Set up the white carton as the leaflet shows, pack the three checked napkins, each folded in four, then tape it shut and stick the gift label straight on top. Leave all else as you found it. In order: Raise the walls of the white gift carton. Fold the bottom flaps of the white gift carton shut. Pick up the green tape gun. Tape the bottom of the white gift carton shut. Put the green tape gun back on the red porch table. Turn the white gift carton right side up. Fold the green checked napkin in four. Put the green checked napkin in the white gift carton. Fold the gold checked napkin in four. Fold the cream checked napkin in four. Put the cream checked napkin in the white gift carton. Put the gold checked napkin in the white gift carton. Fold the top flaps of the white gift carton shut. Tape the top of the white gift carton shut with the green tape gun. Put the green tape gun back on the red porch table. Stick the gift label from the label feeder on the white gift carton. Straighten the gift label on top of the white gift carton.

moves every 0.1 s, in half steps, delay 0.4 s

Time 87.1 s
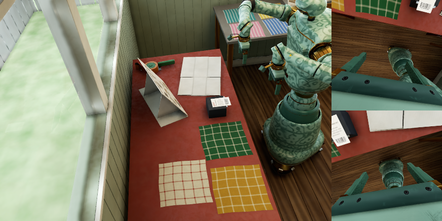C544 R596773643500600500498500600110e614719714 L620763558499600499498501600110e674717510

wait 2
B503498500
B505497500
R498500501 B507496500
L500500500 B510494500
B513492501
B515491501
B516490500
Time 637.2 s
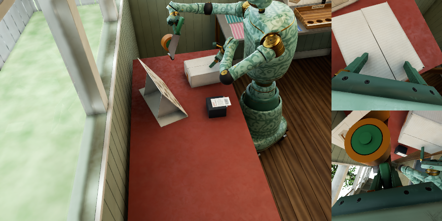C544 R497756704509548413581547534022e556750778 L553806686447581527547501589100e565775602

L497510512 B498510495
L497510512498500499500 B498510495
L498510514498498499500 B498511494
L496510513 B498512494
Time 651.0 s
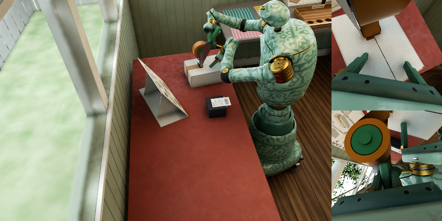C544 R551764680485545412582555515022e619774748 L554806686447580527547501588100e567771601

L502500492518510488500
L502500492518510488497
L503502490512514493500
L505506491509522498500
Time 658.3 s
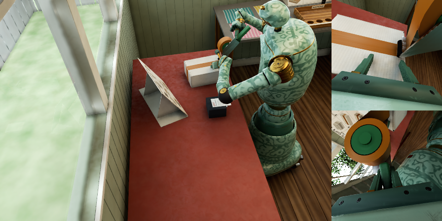C544 R596769688476537410568573512022e670787741 L559806675487564576599501517072e558775562

R512504503501500498500
R514506502498500499500
R514510502498500501500
R512510503499500502500
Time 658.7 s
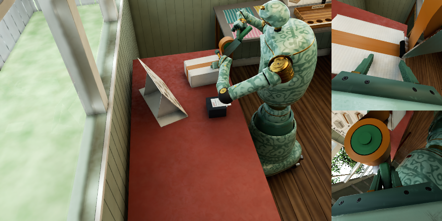C544 R599770689475537410566574512022e673789739 L559806675487564576599501517072e558775562

R512510503500498500500
R512512503500498500500
R512514501501500498500e521494491
R510514501501500498500e526486497
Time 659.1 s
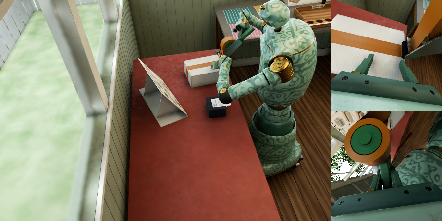C544 R602771689474535410563577511022e676790735 L559806675487564576599501517072e558775562

R510516503501500498500e525484499
R508516502
R506516502502500494500
R504518501
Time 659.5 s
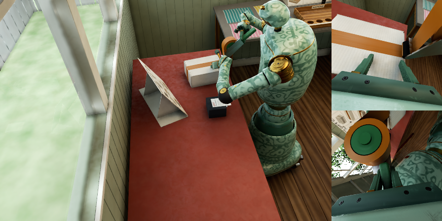C544 R605773690472532410559580510022e680792731 L559806675487564576599501517072e558775562

R503520503502500492500
R501522502
R498524501
R498518501
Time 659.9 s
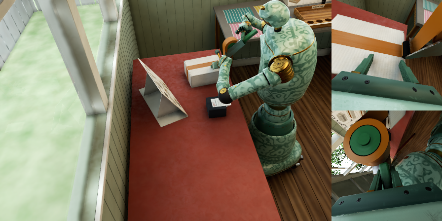C544 R607775690471530409556582509023e685792728 L560806675487564576599501517072e558775562

hold
hold
R495502503
R491498502
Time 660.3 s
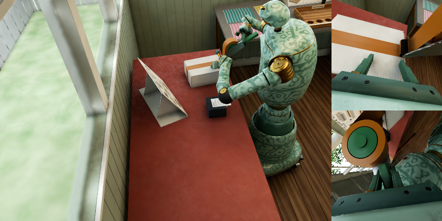C544 R607778690471529409555583509025e686793726 L560806675487564576599501517072e558775562

R489494501505502489500
R490492499503500488500
R490492499503500490500
R490492499502500492500
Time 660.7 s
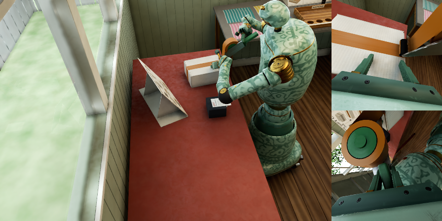C544 R607778690472530409556582509024e686793726 L559806675487564576599501517072e558775562

R492490500502500492500
R492490500
R492490498502500494500
R492490498502500494500
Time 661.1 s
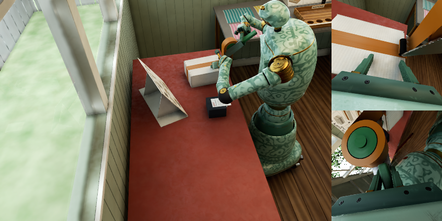C544 R605776690473533409560579511024e683791731 L559806675487564576599501517072e558775562

R492490500500500494500e485494515
R492490500500500494500e485494515
R492490498502500494500e487490517
R492490498502500494500e487488517
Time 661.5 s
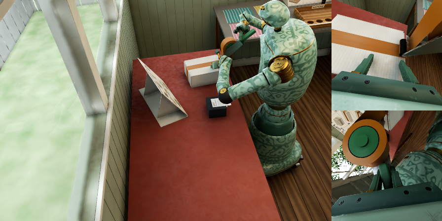C544 R603774689474534410562578512023e681789734 L559806675487564576599501517072e558775562

hold
hold
R500500500
hold
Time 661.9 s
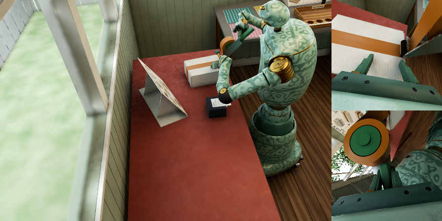C544 R601771689475535410564576512022e678787737 L559806675487564576599501517072e558776562

hold
R504500501
R508502502
R510504501
R510504501
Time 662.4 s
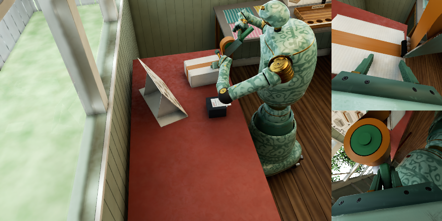C544 R601771689475535410565575512022e677787738 L559806675487564576599501517072e558776562

R512506501501500498500
R514508502501500498500
R514508502500500500500e527476499
R510508503e535458510
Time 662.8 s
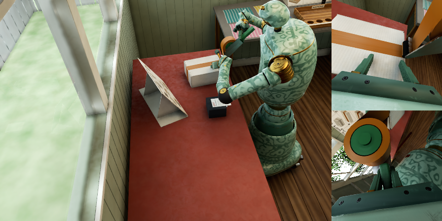C544 R603771689474535410564576511022e679787737 L559806675487564576599501517072e558775562

R508506502501500504500e530470502
R508506502500500506500e520484495
R508504502498500506500e519490493
R506504502e516492494
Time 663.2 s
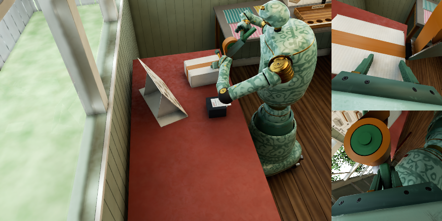C544 R605773690474535410564576511022e683786735 L559806675487564576599501517072e558776562

R504504501499500504500e510496494
Re503498497
hold
hold
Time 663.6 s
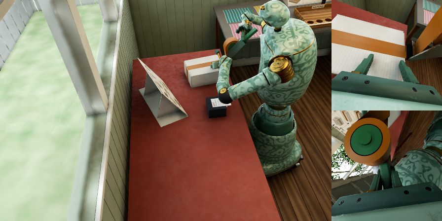C544 R607774690473534410562578511022e689781735 L559806675487564576599501517072e558775562

R499500498
R499504498499500504500
R501506498
R501508498
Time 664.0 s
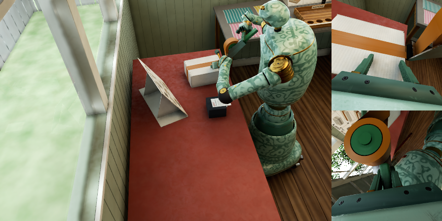C544 R608775690473534410562578511022e690780735 L559806675487564576599501517072e558775562

R501508498499500504500
R500508500
R498506499
R498506499501500504500
